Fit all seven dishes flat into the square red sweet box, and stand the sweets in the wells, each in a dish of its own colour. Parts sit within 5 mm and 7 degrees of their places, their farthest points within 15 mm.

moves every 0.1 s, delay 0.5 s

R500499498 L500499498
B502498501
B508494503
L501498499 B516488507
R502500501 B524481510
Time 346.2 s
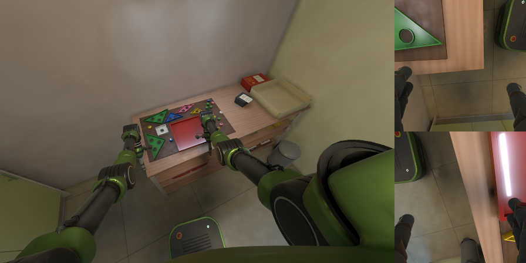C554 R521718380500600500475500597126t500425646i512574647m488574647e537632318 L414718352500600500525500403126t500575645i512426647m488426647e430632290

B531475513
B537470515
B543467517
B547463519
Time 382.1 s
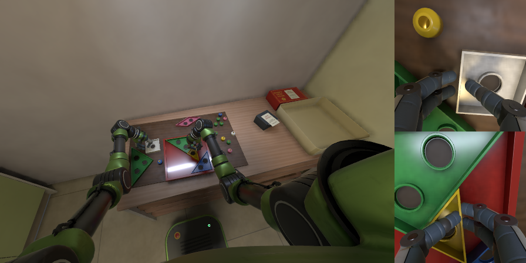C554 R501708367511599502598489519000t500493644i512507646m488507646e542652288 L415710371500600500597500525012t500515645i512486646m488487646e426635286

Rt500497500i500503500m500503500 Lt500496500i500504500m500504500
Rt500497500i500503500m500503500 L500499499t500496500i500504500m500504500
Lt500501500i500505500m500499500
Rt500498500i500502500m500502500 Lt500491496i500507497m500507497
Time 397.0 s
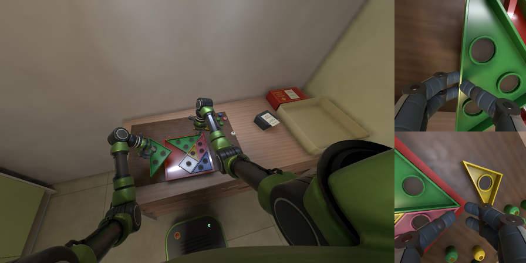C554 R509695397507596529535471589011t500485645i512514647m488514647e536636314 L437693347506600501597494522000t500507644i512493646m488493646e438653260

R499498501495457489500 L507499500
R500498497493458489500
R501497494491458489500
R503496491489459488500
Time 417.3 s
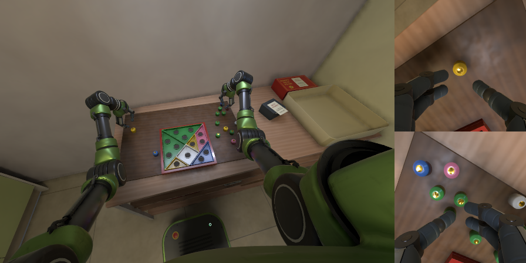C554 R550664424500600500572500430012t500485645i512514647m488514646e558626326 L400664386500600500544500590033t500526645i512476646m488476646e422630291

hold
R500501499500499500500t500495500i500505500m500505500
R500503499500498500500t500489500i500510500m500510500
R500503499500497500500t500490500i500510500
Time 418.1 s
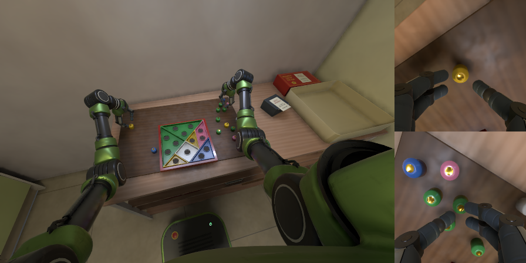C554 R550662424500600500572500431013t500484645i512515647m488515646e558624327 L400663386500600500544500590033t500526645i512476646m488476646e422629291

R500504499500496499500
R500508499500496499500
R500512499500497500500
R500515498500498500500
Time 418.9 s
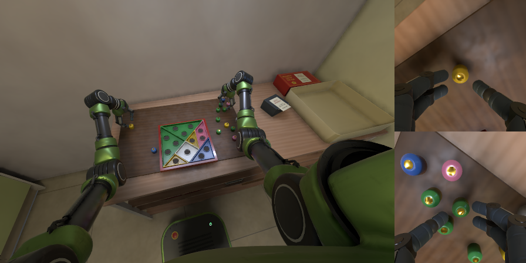C554 R550665424500600500577500437032t500475645i512525647m488524647e558624327 L400663386500600500544500590033t500526645i512476646m488476646e422629291

hold
hold
R500499499500499500500t500505500i500494500m500495500
hold
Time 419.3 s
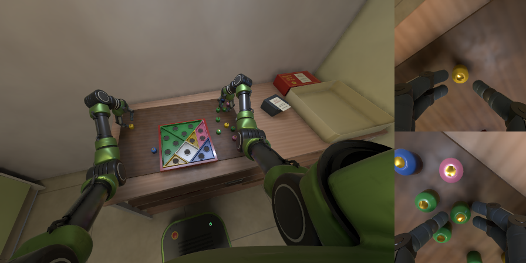C554 R550670424500600500578500438032t500475645i512525647m488524647e558625326 L400663386500600500544500590033t500526645i512476646m488476646e422629291

R500499499500498500500t500505500i500494500m500495500
Rt500505500i500494500m500495500
R500499499500498500500t500501500i500499500m500495500
R500497499500498500500t500501499i500498499m500499499
R500490499t500505498i500496498m500498499
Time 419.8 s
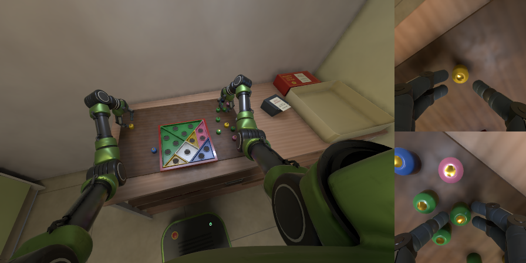C554 R550671424500600500579500438026t500478646i512521647m488521647e558625327 L400663386500600500544500590033t500526645i512476646m488476646e422629291

R499480498t500509497i500493498m500496498
R495464495t500510497i500493498m500494498
R489454490501499500500
R475458480500497500500i500492497
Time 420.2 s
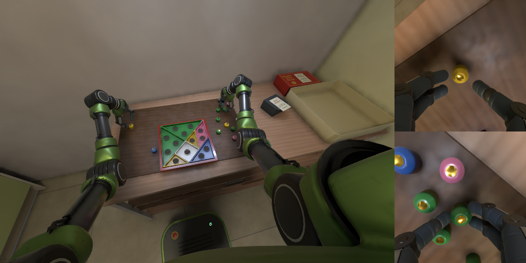C554 R550671424500600500580500440022t500479646i512519647m488519647e559624327 L400663386500600500544500590033t500526645i512476646m488476646e422629291

R461471469500494500500
R451486461500492500500
R445495457500491500500
R444500455499491500500
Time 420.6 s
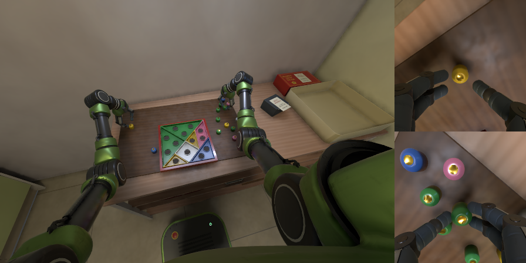C554 R549662423500600500581500441020t500481645i512518647m488519646e558624327 L400663386500600500544500590033t500526645i512476646m488476646e422629291

R444502455499491500500
R444502454499491500500
R444503455500491500500
R444503455500491500500
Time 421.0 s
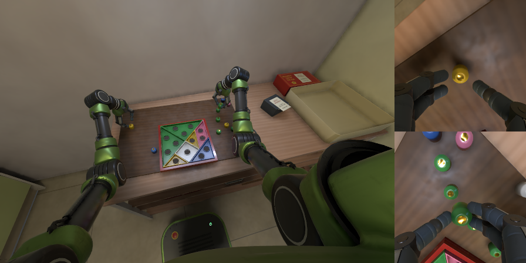C554 R538655414500600501584500446020t500481645i512518647m488519646e554628324 L400663386500600500544500590033t500526645i512476646m488476646e422629291

R444503455500490500500
R444502455499490501500
R445502455499490501500
R446502456499490501500
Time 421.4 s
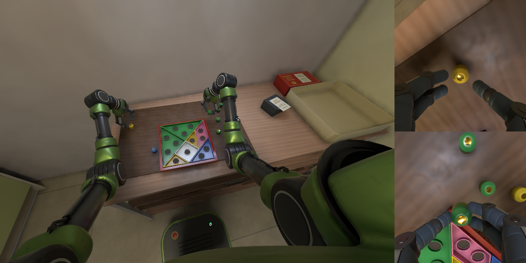C554 R520656400501600500589500454020t500481645i512518647m488519646e547636315 L400663386500600500544500590033t500526645i512476646m488476646e422629291

R448502458500490500500
R457501465500492500500
R468501473500494500500
R482500484
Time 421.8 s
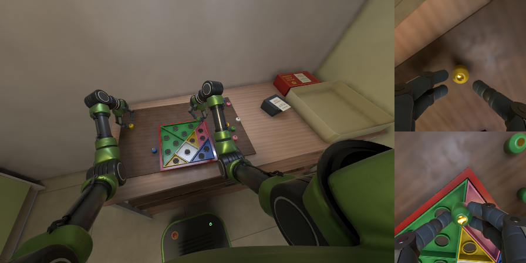C554 R500657385501600500594500465020t500481645i512518647m488519646e539642306 L400663386500600500544500590033t500526645i512476646m488476646e422628291

R491500492
hold
hold
hold
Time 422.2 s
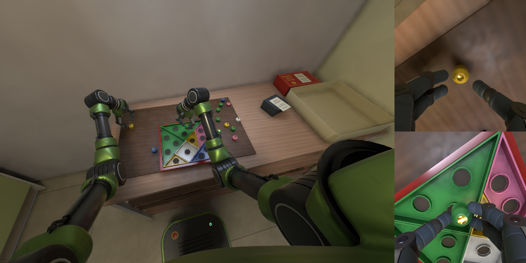C554 R486658374501600501597499474020t500481645i512518647m488519646e533644300 L400663386500600500544500590033t500526645i512476646m488476646e422628291

hold
hold
hold
R502499500
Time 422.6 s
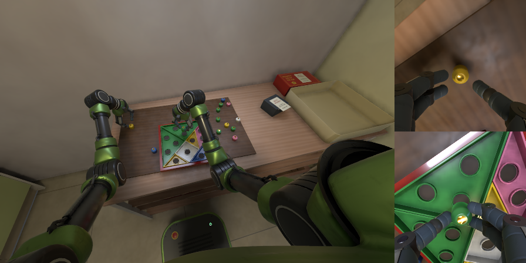C554 R483658372501600500597500475020t500481645i512518647m488519646e532645299 L400663386500600500544500590033t500526645i512476646m488476646e422628291

hold
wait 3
R501505499 L502506500
R501511499 L503513500
R501517499 L503518500
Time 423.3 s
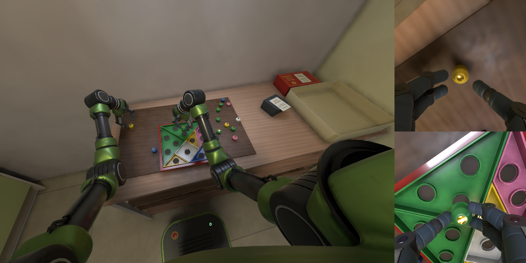C554 R484658372501600500597500475020t500481645i512518647m488519646e533645299 L400663386500600500544500590033t500526645i512476646m488476646e422628291

R501518499 L502518500
R501517499 L501515499500500501500
R501515498 L501511499
R501513499 L501506499
R500510499 L501502499500500500500
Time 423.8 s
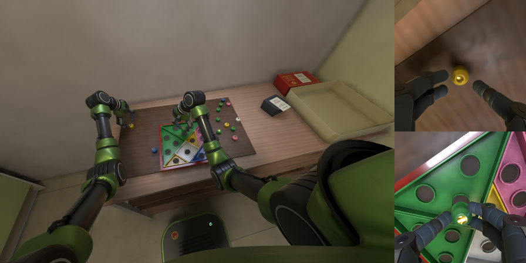C554 R484660372501600500597500475020t500481645i512518647m488519646e533645299 L401665386500600500544500590033t500526645i512476646m488476646e422629291

R500507499
hold
L500499499
hold
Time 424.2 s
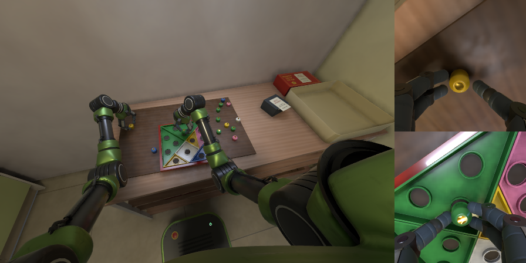C554 R484665372501600500597499475020t500481645i512518647m488519646e534646297 L401670386500600500544500590033t500526645i512476646m488476646e423630290

hold
Rt500504499i500496499m500497499 Lt500496500i500505500m500504500
R501500499500501500500t500501500i500500501m500500501 L501499499500501500500
Rt500498500i500502500m500502500 L501499499500502500500t500496500
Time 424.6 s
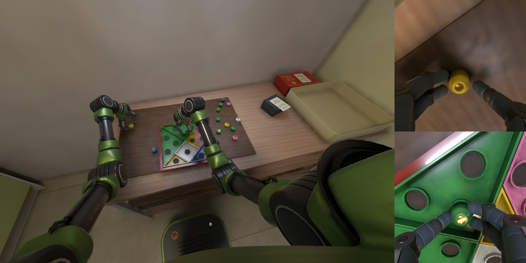C554 R484668372501600500597500475020t500481645i512518646m488518646e534647296 L401671386500600500544500590033t500526645i512476646m488476646e423630290

R501500499500502500500t500497500i500503500m500503500 Lt500496500i500505500m500504500
R501500499500502500500t500496500i500504500m500504500 L501499500500502500500t500496500i500505500m500504500
R500498500i500504500m500504500 L500497500500502500500t500501500i500500501
R500489500t500497500 L500488499t500501500i500501499m500499500
R502479501500501501500 L502477498t500496499i500504499m500501500
R510466508500504501500 L508461493500501500500t500492498i500506498m500504499
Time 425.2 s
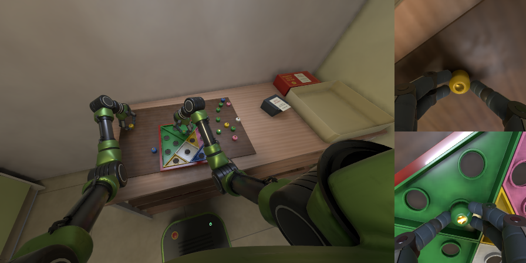C554 R484668372501600500597499475023t500479645i512520647m488520647e534647296 L401671386500600500545500589025t500522645i512480646m488480646e423630290

R520460518500508500500 L517453486500503500500t500491497
R532466532500513500500 L533460475500506500500i500507498m500505499
R542479542500517500500 L547474464500510500500m500506498
R549491549500520500500 L557489456500512500500t500493498i500508498
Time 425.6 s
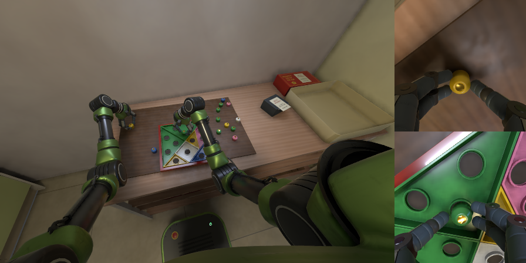C554 R484666372501600500596499473031t500475645i512524647m488524647e534647296 L401669386500600500547500588024t500522645i512481647m488481646e423629291

R552496552500521500500 L561497452499514500500
R553498553500522500500 L562501451499514500500
R553499553500522500500 L562502450499514500500
R553499553501522500500 L562503450499514500500
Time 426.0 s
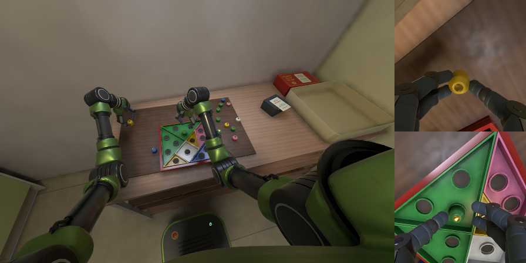C554 R490656378500600500593500465032t500475645i512524647m488524647e534644301 L407657382500600500550500587021t500519645i512481647m488482646e424630290

R553500552501522500500 L562503450499514499500
R553499552501522500500 L562503450499514499500
R552499552501522500500 L562503450499515499500
R552500553501522500500 L562503450499515500500
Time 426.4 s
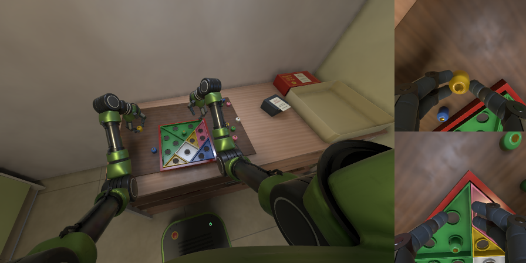C554 R507654397500600499581500442032t500475645i512524647m488524647e540638312 L427655366499600500563500577020t500520645i512482647m488482646e434642279

R551503552501523499500 L562503451500515500500
R550510550501522499500 L561502451500515500500
R546516546501520499500 L559502453500514499500
R534522534501515500500 L549502460499512499500
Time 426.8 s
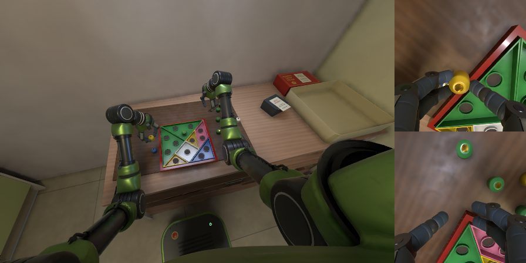C554 R522655412499600499567500426032t500475645i512524647m488524647e544633319 L444656352500600500573500568020t500520645i512482647m488482646e440648270

R521523521 L537501470499509499500
R508518509501505500500 L522501481
hold
hold
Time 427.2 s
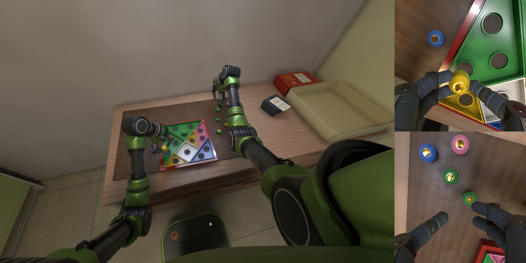C554 R538656428499600499547499412032t500475645i512524647m488524647e549623328 L464657337499600501583501556020t500520645i512482647m488482646e447653260

hold
L500499499
hold
hold
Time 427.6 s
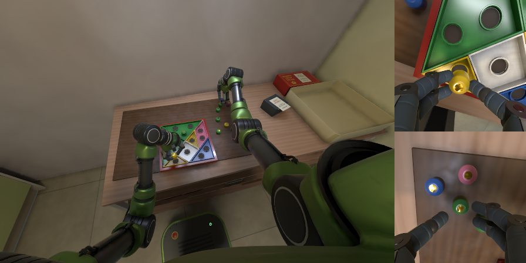C554 R545664436499600499537500407032t500475645i512524647m488524647e553616333 L475658328499600500588501547020t500520645i512482647m488482646e450655252

hold
hold
R499498498
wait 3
R499504498 L499505499
R499509498501499499500 L498511498
R499514498 L498516498
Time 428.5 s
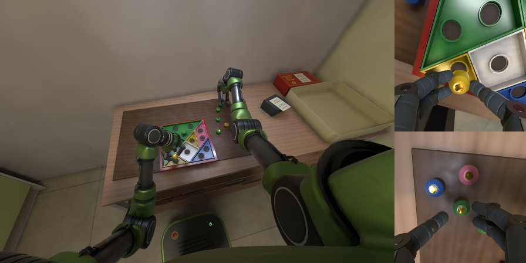C554 R545664436499600500537500407032t500475645i512524647m488524647e553616333 L476658328500600500588500547020t500520645i512482647m488482646e450655252

R499515498 L498517498
R500514498 L498516498
R500511498 L499513499
L499509499
L499507499
R499500499
